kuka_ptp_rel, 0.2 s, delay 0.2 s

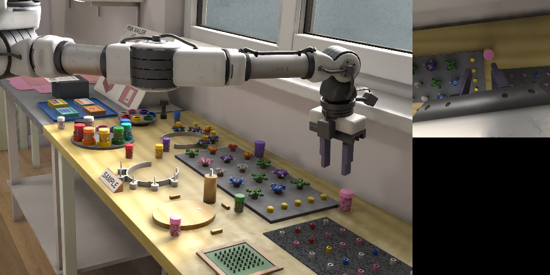R joints 51 92 -90 48 95 -83 -22, 885 -298 104, 14 5 -99, 32 -95 0, 44. Torso joints 573. Base. Camera 256 -1178 488, 33 89 -31, 94 -33 5

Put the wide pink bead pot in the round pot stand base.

PTP_REL {A1 -0.91, A2 -0.89, A3 0.12, A4 -1.76, A5 -0.46, A6 0.78, A7 -0.67}
